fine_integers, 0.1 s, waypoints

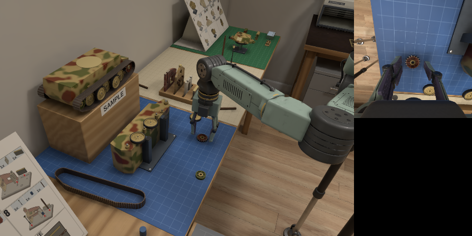R 659 86 31, 0 0 -100, 100 -10 0, 53. Base. Camera 589 814 667, 17 -76 -63, -97 -25 4
65891,8587,3107,23272,21087,53,5350,0,0,0

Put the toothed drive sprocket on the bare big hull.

65896,8616,2325,23115,21173,50,5348,-1,0,0
